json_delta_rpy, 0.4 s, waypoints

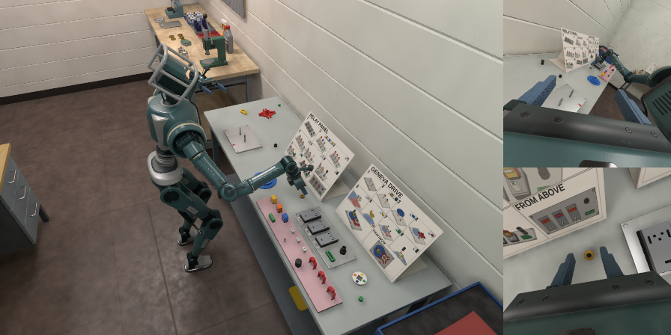R 549 -488 62, 44 -5 -90, -13 -99 0, 47. L 338 260 277, 42 -90 -14, -87 -44 22, 110. Base. Camera -117 -1519 1270, 26 70 -66, 93 -36 -1

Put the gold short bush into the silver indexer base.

{"right": {"position": {"x": 0.6, "y": 0.7, "z": -13.1}, "rotation": {"roll": 0.0, "pitch": 0.0, "yaw": -0.3}}, "left": {"position": {"x": 0.0, "y": -0.1, "z": 0.1}}, "base": {"forward": 0.1, "left": 0.1, "turn_left": 0.0}}
